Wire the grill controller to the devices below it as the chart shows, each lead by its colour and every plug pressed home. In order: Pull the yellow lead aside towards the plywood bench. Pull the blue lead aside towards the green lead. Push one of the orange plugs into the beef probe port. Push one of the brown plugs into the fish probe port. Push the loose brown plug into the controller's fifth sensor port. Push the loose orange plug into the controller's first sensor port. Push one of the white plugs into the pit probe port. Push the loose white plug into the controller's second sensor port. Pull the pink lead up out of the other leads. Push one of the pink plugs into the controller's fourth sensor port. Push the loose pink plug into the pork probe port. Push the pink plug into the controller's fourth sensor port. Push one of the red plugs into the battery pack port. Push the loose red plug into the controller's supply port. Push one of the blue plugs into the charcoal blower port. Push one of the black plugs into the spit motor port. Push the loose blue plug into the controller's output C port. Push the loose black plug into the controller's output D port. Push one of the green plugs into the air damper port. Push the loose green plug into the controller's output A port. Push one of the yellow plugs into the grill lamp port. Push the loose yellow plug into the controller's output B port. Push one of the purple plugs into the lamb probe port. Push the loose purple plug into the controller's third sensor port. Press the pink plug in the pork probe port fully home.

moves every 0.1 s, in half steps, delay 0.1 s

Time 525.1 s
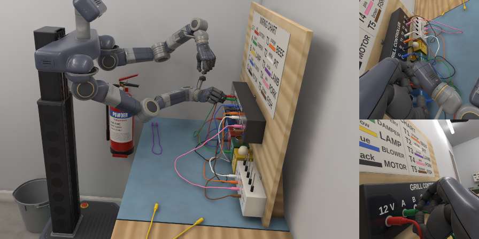C524 R563635614590524463488432428000t515537606i519553609m506545563r490543556l478542551e472647593 L534614640500600503464497593009t517470607i518436608m506456574r490460566l479461560e482606704

hold
hold
hold
R511500493t505517490i504483487m500500501r500500501
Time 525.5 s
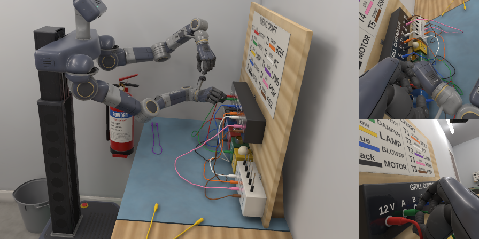C524 R563635614590524463488432428000t515537606i519554609m506545563r490543556l478542551e472647593 L534614640500600503464497593009t517470607i518436608m506456574r490460566l479461560e482606704

R501500494t504508496i502493493m500499505r500500503l501498502
R499500494t502497500i499506498m500497507r500498507l500499504
Rt502492502i498511499m500499509r500497508l500499505
Rt501490503i498511500m500500508r500498506l500499504
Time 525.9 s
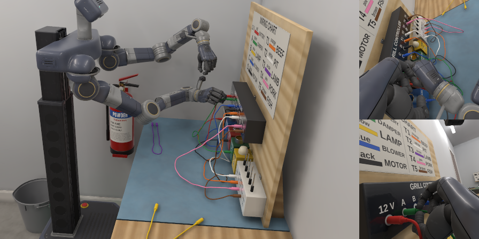C524 R563636614590524463489432428000t517536605i519556607m506542568r490542561l478540554e472648591 L535615640499600503464497593009t517470607i518436608m506456574r490460566l479461560e482606705

R494494497t501492501i499507501r500499503l500500502
R486488503t501495500i500501501m500501505r500500502l500500502
R477482508498500500500i500499500m500502505e503498494
R467478509488496503500t500499500m500501502
